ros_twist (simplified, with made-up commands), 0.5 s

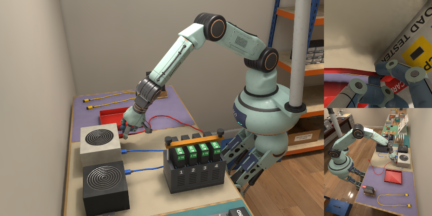R 646 157 57, 42 -19 -89, 91 8 41, 16, tips 0 29 102, 10 -2 143, -9 -1 143. Base. Camera 693 1176 757, -17 -85 -49, -98 21 -2

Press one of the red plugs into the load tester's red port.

twist: {linear: {x: 0.004, y: -0.001, z: -0.003}, angular: {x: 0.00, y: 0.00, z: 0.00}}
gripper: {position: 0.021}
thumb: {thumb_x: 0.000, thumb_y: 0.000, thumb_z: 0.000}
index: {index_x: 0.000, index_y: 0.000, index_z: 0.000}
middle: {middle_x: 0.000, middle_y: 0.000, middle_z: 0.000}
cmd_vel: {linear: {x: 0.000, y: 0.000}, angular: {z: 0.000}}
